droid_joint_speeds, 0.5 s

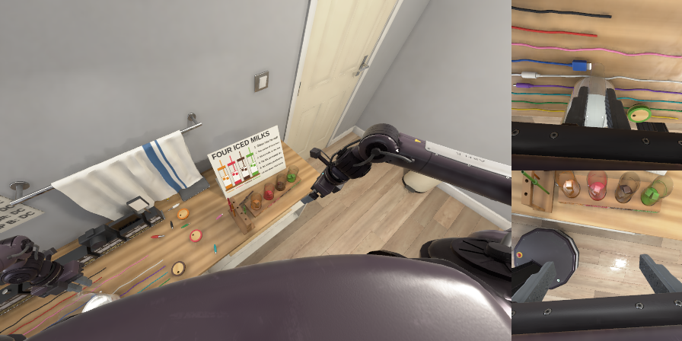R joints 45 80 -59 126 -68 -14 89, 388 -273 334, 20 16 -97, 64 -77 0, 110. L joints 35 67 -79 44 -61 15 91, 256 618 116, -22 -10 -97, 41 -91 0, 22. Torso joints 943. Base. Camera 126 -11 883, 57 -10 -82, -18 -98 0

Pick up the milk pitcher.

[0.00, 0.00, 0.00, 0.00, 0.00, 0.00, 0.00, 0.00, 0.02, 0.13, -0.06, 0.52, 0.08, -0.33, -0.30, 1.00, 0.000, 0.000, 0.000, 0.000]
